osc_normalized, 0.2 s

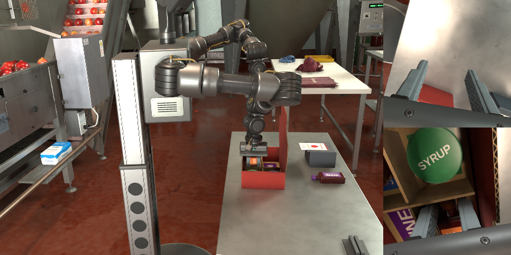R 379 -71 27, 1 1 -100, -99 16 0, 27. L 441 235 191, 0 -1 -100, 100 5 0, 55. Base. Camera 148 -1401 705, -1 94 -34, 100 0 -4

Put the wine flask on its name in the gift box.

[-0.004, -0.002, 0.080, 0.000, 0.000, 0.000, 0.50, 0.000, 0.000, 0.000, 0.000, 0.000, 0.000, 0.00, 0.000, 0.000, 0.000]
